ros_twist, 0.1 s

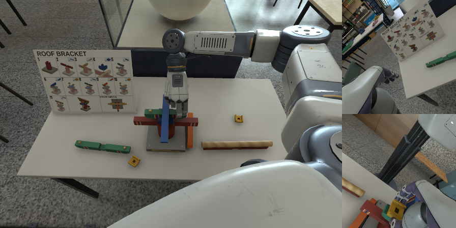R 426 -245 948, -3 -3 -100, -88 47 1, 31, tips 15 25 124, 23 71 125, 6 71 125, -10 43 56, -22 41 51. L 429 350 1044, 0 0 -100, -94 34 0, 96, tips 15 12 123, 21 -106 124, 4 -106 125, -13 -107 122, -28 -104 102. Base. Camera 114 -34 1437, 51 -27 -82, -47 -88 0

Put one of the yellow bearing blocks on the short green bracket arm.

right_twist: {linear: {x: 0.006, y: 0.007, z: -0.011}, angular: {x: 0.00, y: 0.00, z: 0.00}}
right_gripper: {position: 0.016}
right_thumb: {thumb_x: 0.000, thumb_y: 0.000, thumb_z: 0.000}
right_index: {index_x: 0.000, index_y: 0.000, index_z: 0.000}
right_middle: {middle_x: 0.000, middle_y: 0.000, middle_z: 0.000}
right_ring: {ring_x: 0.000, ring_y: 0.000, ring_z: 0.000}
right_little: {little_x: 0.000, little_y: 0.000, little_z: 0.000}
left_twist: {linear: {x: 0.000, y: 0.000, z: 0.000}, angular: {x: 0.00, y: 0.00, z: 0.00}}
left_gripper: {position: 0.096}
left_thumb: {thumb_x: 0.000, thumb_y: 0.000, thumb_z: 0.000}
left_index: {index_x: 0.000, index_y: 0.000, index_z: 0.000}
left_middle: {middle_x: 0.000, middle_y: 0.000, middle_z: 0.000}
left_ring: {ring_x: 0.000, ring_y: 0.000, ring_z: 0.000}
left_little: {little_x: 0.000, little_y: 0.000, little_z: 0.000}
cmd_vel: {linear: {x: 0.000, y: 0.000}, angular: {z: 0.00}}
